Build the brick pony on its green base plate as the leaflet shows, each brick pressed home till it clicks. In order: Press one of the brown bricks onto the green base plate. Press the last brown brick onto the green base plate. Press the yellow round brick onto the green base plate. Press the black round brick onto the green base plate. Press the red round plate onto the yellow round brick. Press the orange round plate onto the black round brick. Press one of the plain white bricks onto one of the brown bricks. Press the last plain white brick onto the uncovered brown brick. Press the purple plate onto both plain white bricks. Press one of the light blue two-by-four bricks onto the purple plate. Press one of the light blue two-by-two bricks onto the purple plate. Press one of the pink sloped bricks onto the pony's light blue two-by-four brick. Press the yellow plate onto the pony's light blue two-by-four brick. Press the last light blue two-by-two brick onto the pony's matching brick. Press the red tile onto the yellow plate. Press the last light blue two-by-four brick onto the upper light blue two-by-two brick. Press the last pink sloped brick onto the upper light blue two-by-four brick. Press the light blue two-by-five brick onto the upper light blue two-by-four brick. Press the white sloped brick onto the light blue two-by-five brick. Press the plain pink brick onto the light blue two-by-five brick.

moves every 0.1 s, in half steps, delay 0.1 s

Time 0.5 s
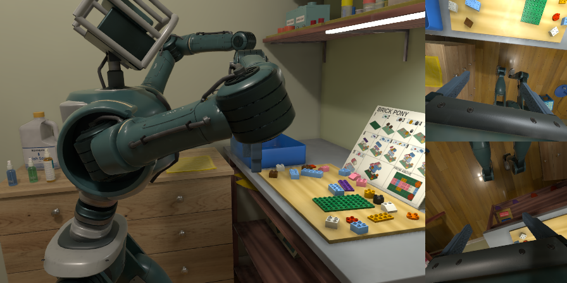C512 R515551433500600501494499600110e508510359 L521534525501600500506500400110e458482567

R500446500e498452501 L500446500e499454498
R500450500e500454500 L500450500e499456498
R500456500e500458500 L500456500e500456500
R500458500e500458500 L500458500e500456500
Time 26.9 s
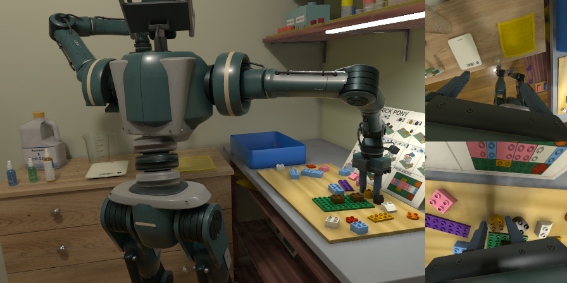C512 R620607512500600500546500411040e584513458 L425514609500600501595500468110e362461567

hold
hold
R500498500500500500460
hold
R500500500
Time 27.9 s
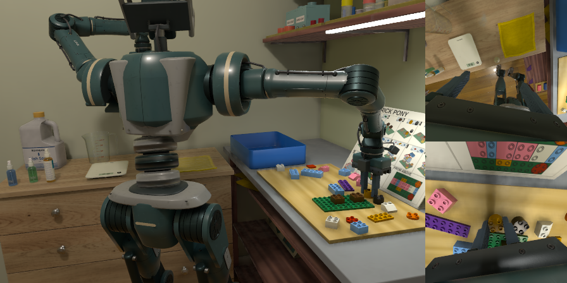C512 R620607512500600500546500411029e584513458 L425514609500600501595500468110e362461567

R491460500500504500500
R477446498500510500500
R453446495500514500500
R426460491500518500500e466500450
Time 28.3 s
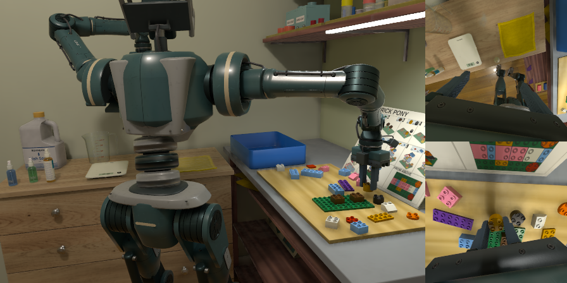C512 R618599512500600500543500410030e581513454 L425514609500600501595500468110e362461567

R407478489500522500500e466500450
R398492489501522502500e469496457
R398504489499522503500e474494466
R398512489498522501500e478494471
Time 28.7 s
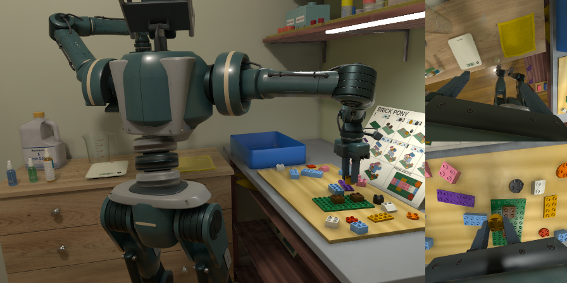C512 R600593509501600500530500405030e575512444 L425514609500600501595500468110e362460567

R407520489500522500500e484496481
R419526491501520502500e491496487
R443532493501514502500
R471532497500508500500
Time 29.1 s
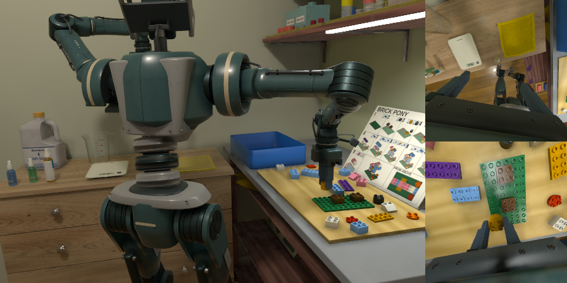C512 R580597507500600500514500401030e571511439 L425514609500600501595500468110e362461567

R490526498
R499516498
hold
hold
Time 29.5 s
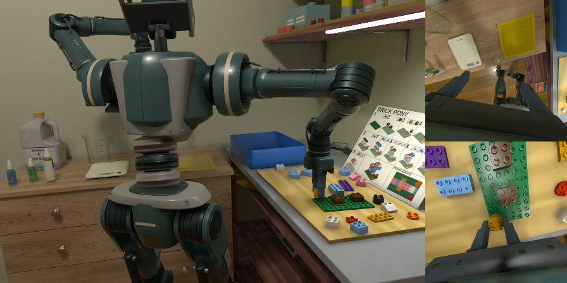C512 R576603507500600500511500401030e573511441 L425514609500600501595500468110e362461567

hold
R500506500500496500500
R499510498500492500500
R499510498
R501506497
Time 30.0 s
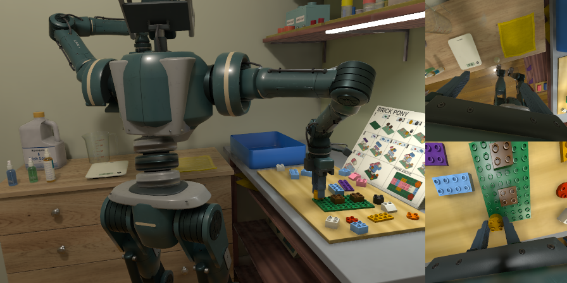C512 R576604506500600500514500401030e573511442 L425514609500600501595500468110e362461567

R499506498
R499508498
hold
hold
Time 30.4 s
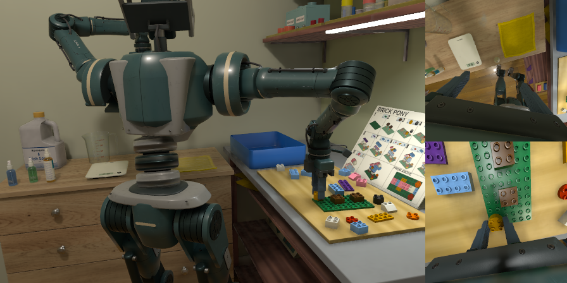C512 R576605506501600500515500401030e573511442 L425514609500600501595500468110e362461567

hold
R499516498
R499522498501500502500
R499522498
hold
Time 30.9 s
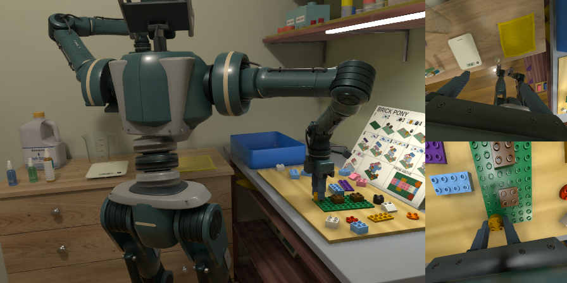C512 R576605506501600501515501401030e574511442 L425514609500600501595500468110e362461567

R499514498
R499506498
R499504498
hold
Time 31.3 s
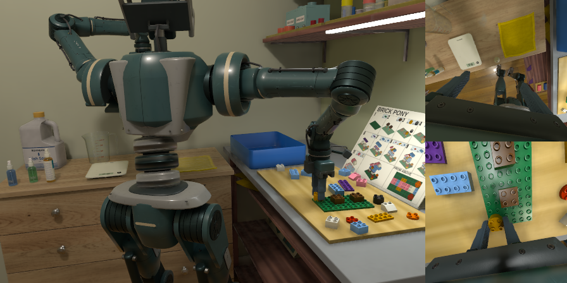C512 R576605506500600501515501401030e573511442 L425514609500600501595500468110e362461567

hold
hold
R500500500500500500500
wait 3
R500500500500500500511
hold
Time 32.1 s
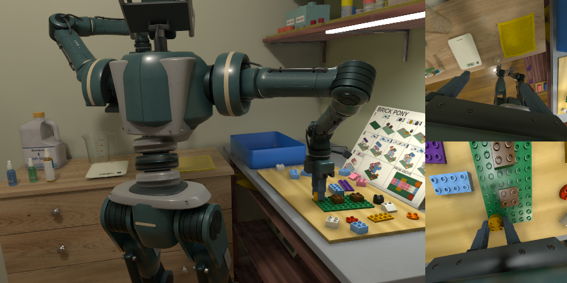C512 R576605506500600501515501401030e573511442 L425514609500600501595500468110e362461567

hold
hold
hold
R500490500
R502478499
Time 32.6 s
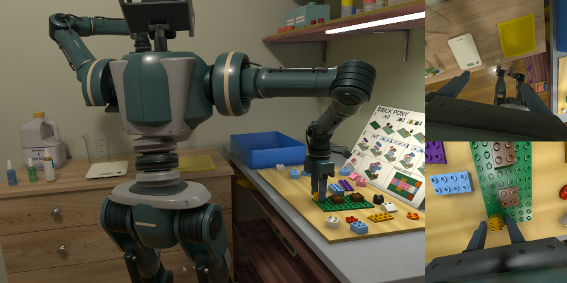C512 R576605506500600501515501401041e573511442 L425514609500600501595500468110e362461567

R516464496500506500500
R538456494500514500500
R565462492500522500500
R586476488498528501500e497510495
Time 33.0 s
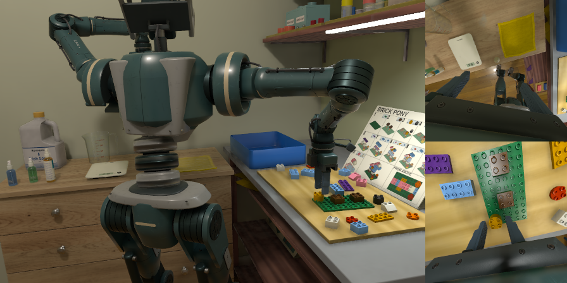C512 R580598506500600501510501401041e570510439 L425514609500600501595500468110e362461567

R596490485498530501500
R598498486500530500500
R600502485499530498500
R598504486499528498500e522510525
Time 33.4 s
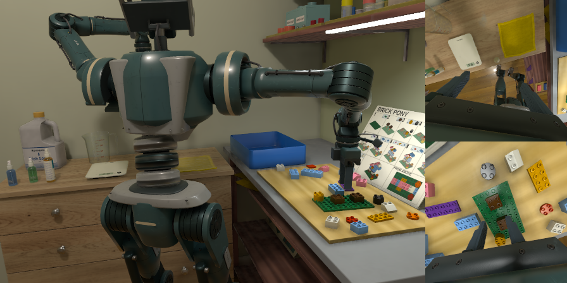C512 R599595503499600500489500401041e571511439 L425514609500600501595500468110e362460567

R589510486499526498500e521512528
R577514488500524500500e524508530
R552520492500516500500e517504525
R525524496499508498500
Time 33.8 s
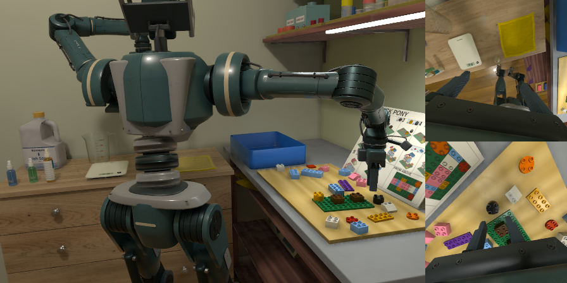C512 R618597500499600500470500405041e576513445 L425514609500600501595500468110e362461567

R509518500
R502512499
hold
hold
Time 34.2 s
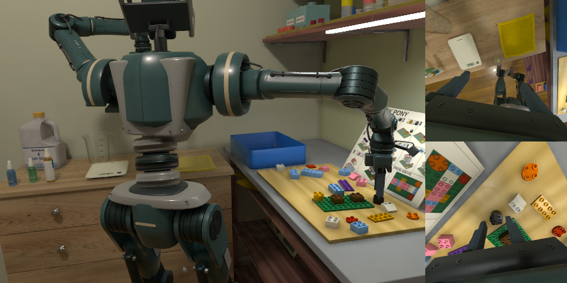C512 R621601500500600500466500406041e578513448 L425514609500600501595500468110e362461567

hold
R502522499
R502540499500502500500
R502534499
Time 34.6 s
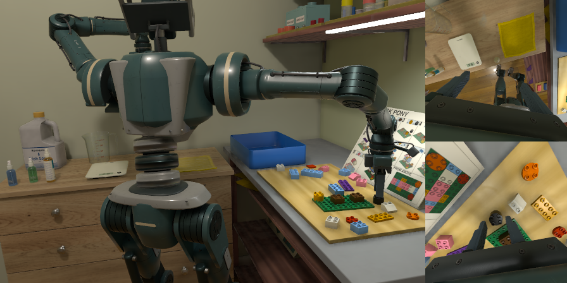C512 R621602500500600500467500406041e578513449 L425514609500600501595500468110e362461567

R500516500
hold
hold
hold
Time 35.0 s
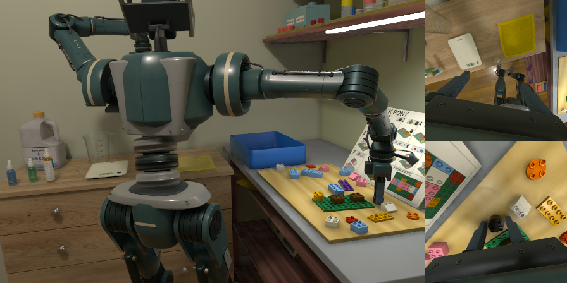C512 R621607500500600500466500406041e580513451 L425514609500600501595500468110e362461567

R500500500500500500460
hold
hold
hold
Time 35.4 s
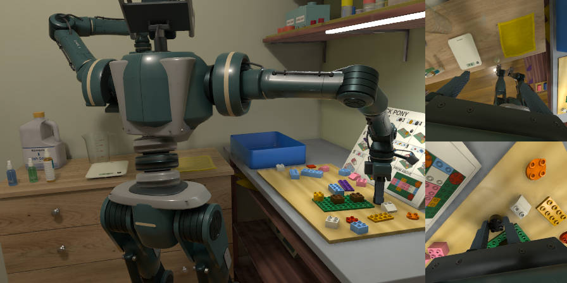C512 R621607500500600500466500406030e580513451 L425514609500600501595500468110e362461567

R500498500
R500486500
R497468499500498500500
R485450497500492500500
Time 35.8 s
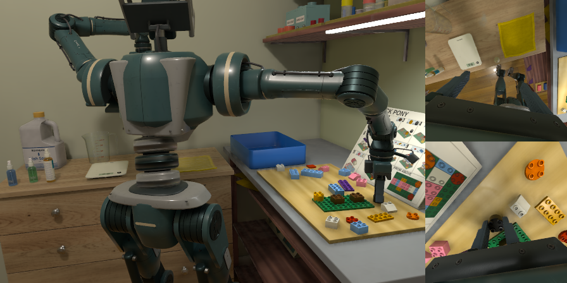C512 R621605500500600500466500406029e579513450 L425514609500600501595500468110e362461567

R465442493500484500500e469496457
R436450488500478500500e459496445
R411466484501474502500e450494442
R398482480501474502500e450486449
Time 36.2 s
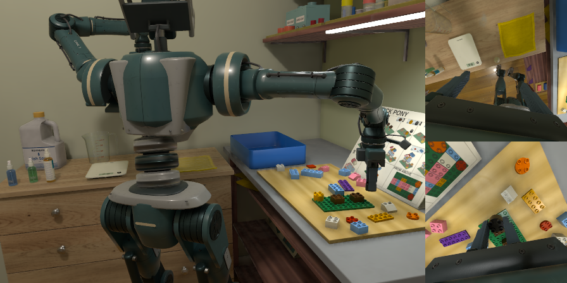C512 R612595498501600500478500402030e573512442 L425514609500600501595500468110e362461567

R396494481501474502500e453482456
R395506479501472502500e454484463
R399516482501472502500e460486469
R412528482499476503500e471492479
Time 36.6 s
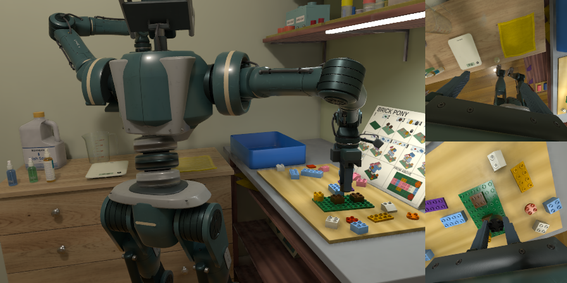C512 R590594493500600500498500400030e563509431 L425514609500600501595500468110e362460567

R433536487498480501500e487494488
R461538493500486500500e500502500
R483532497
R497522499
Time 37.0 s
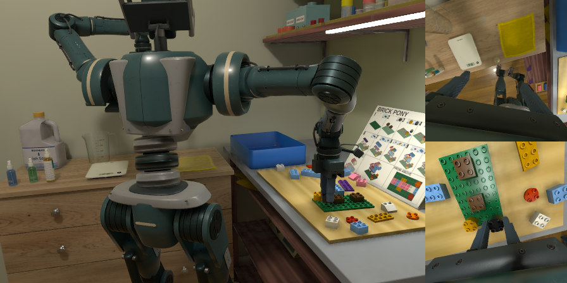C512 R578601491500600500511500401030e559508429 L425514609500600501595500468110e362460567

R502510499
hold
R500502500
hold
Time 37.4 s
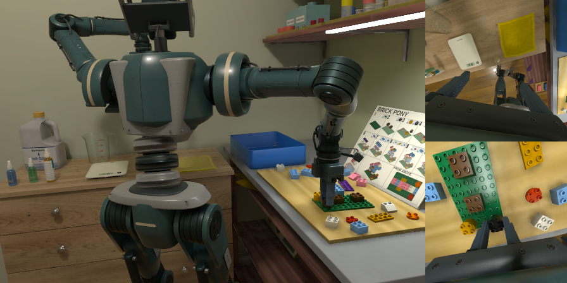C512 R578603491500600500510500401030e560508430 L425514609500600501595500468110e362461567

R500500500
hold
R501500497503502501500
R501502497504506500500
R501504497
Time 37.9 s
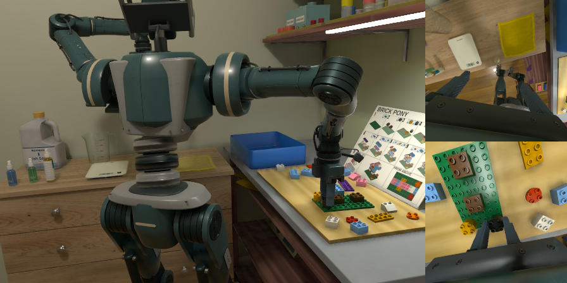C512 R578603490500600501509501400030e560508429 L425514609500600501595500468110e362461567

R502504499
R502506499
R500508500
hold
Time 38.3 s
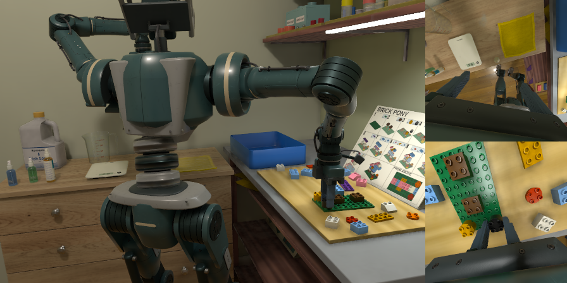C512 R578605490500600502508502400030e559509429 L425514609500600501595500468110e362461567

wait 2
R500498500
R500494500
hold
R502496499500502500500
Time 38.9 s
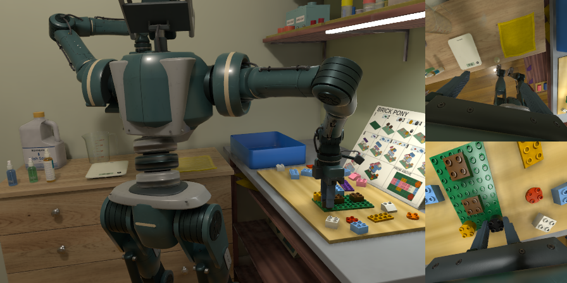C512 R578604490500600502508502400030e559508429 L425514609500600501595500468110e362461567

R502500499
R500504500
R500506500
R500506500
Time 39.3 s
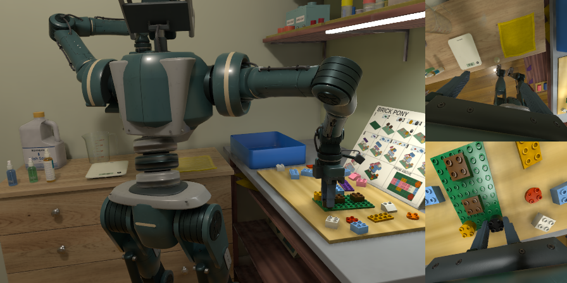C512 R578604490500600502507502400030e559508429 L425514609500600501595500468110e362461567

R501504502
R500504500
hold
R500504500
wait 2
R500512500
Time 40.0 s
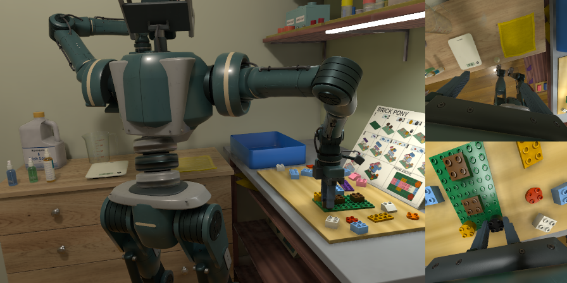C512 R578605490500600502507502400030e560509429 L425514609500600501595500468110e362461567

R500520500502500499500
R500520500
R500518500
R500510500
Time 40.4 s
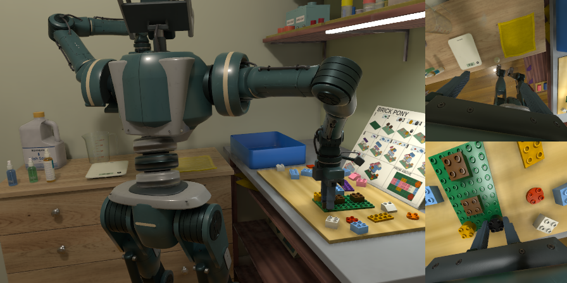C512 R578606490501600503507503400030e560509429 L425514609501600501595500468110e362461567

R500502500
R500500500e496504496
hold
hold
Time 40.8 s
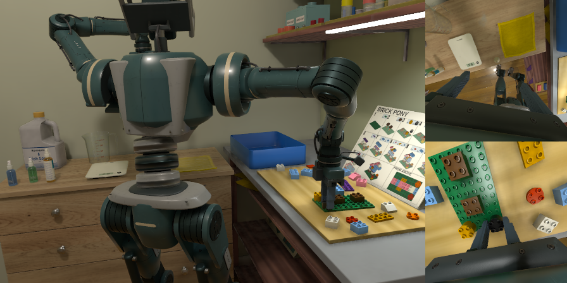C512 R578606490501600503507503400030e559509429 L425514609500600501595500468110e362461567

hold
R500500500500500500510
hold
hold
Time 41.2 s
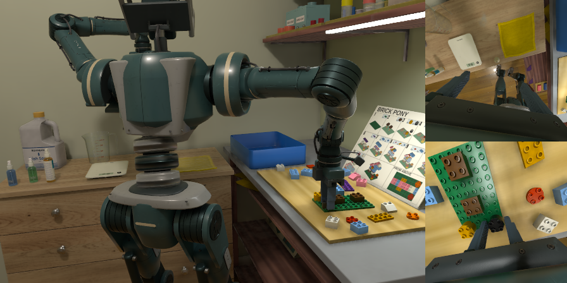C512 R578606490501600503507503400040e559509429 L425514609500600501595500468110e362461567

hold
R500498500
R500486500
R501474497500498500500
R509464482498492501500
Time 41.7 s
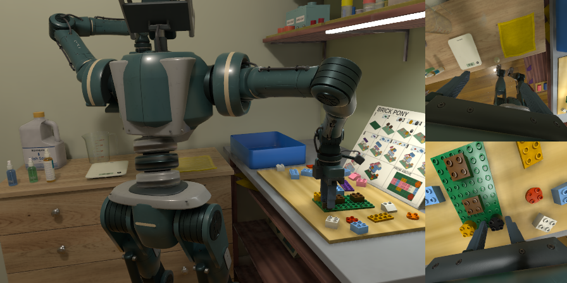C512 R578604490501600503507503400040e559509429 L425514609500600501595500468110e362461567

R518462464498484501500
R530472440498474501500e456474475
R536486426498470501500
R536500426498470501500
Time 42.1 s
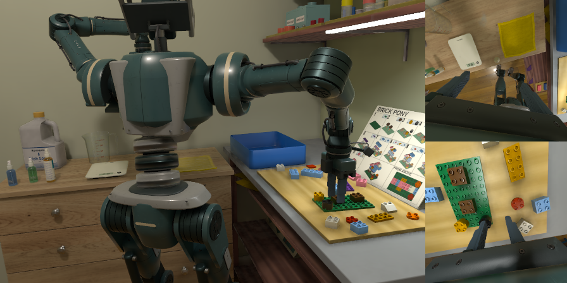C512 R583597481500600502521502402040e552504425 L425514609500600501595500468110e362461567

R530510435497474499500e496466504
R519518459497482499500e509474509
R507522483
R503518496
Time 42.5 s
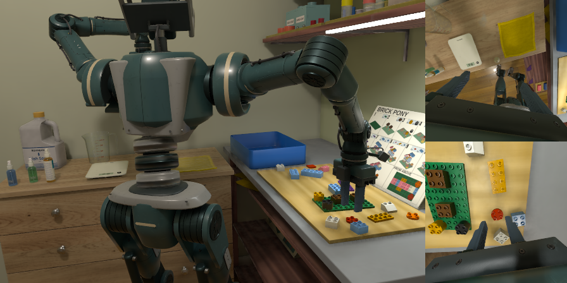C512 R588599470500600500536500407040e550498424 L425514609500600501595500468110e362461567

R500510500
hold
hold
hold
R502518499
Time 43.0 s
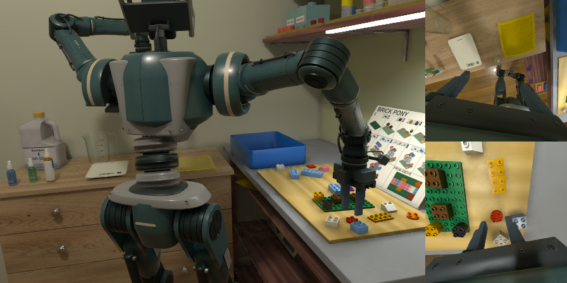C512 R588601470500600500536500407040e551499425 L425514609500600501595500468110e362461567

R504534498500498500500
R503536501
R502526499
R500516500
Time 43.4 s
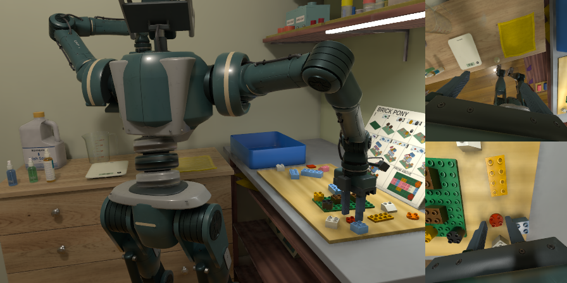C512 R589607470500600500537500407040e554501426 L425514609500600501595500468110e362461567

R500510500
hold
hold
hold
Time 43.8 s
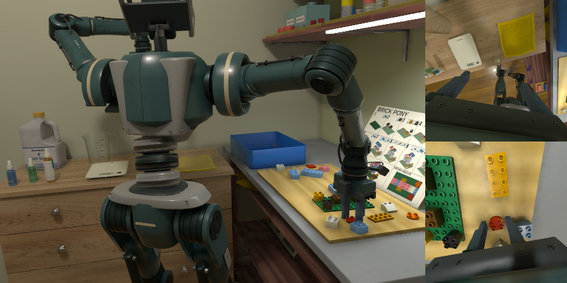C512 R589609470500600500537500407040e555502427 L425514609500600501595500468110e362461567

R500500500500500500460
hold
hold
hold
